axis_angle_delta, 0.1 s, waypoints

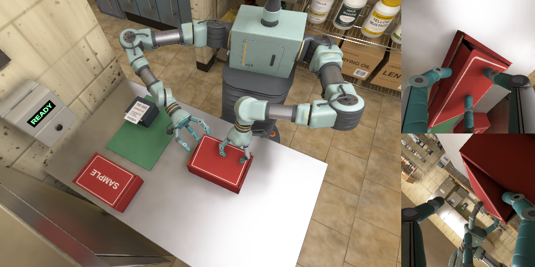R 503 -155 165, 52 81 -26, -85 47 -22, 111, tips 0 -58 147, 66 37 143, -49 28 147. L 498 -3 122, 31 -5 -95, 60 79 15, 68, tips 0 41 146, 37 -22 146, -38 -21 146. Base. Camera 877 39 985, -44 -21 -88, -32 95 -7

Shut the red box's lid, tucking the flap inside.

right position: -1.6 -3.0 2.7; rotation: -0.85 0.51 -0.12 1.2; gripper: 10.4; thumb: 0.0 0.0 0.0; index: -1.2 -0.7 0.2; middle: 0.0 0.0 0.0
left position: -0.4 0.2 -1.8; rotation: 0.18 0.98 0.00 4.7; gripper: 5.1; thumb: 0.0 -0.3 0.0; index: -0.2 0.3 0.0; middle: 0.5 0.1 0.0
base: 0.0 0.1 0.0
